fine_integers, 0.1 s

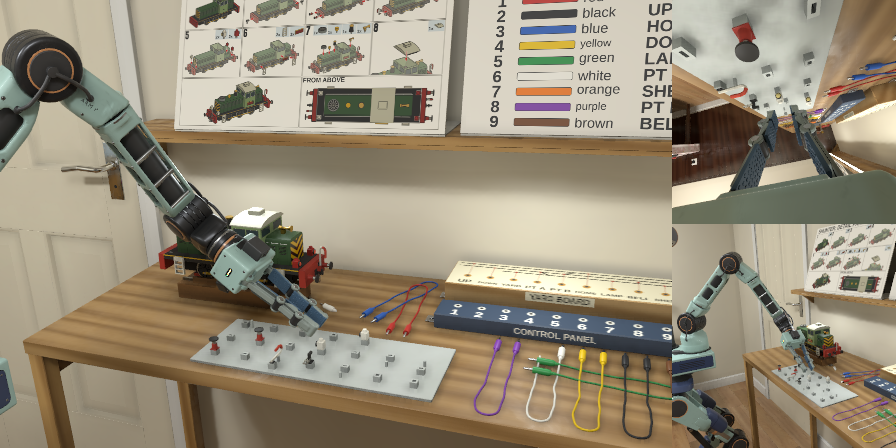R 412 -454 869, -1 -81 -59, 100 -1 0, 25. Base. Camera -535 -928 1376, 87 38 -31, 39 -92 -5
41186,-45427,86874,16670,16537,-8440,2487,0,0,0

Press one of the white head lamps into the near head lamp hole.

41068,-45554,86439,16401,16638,-8545,2488,-8,-12,-1
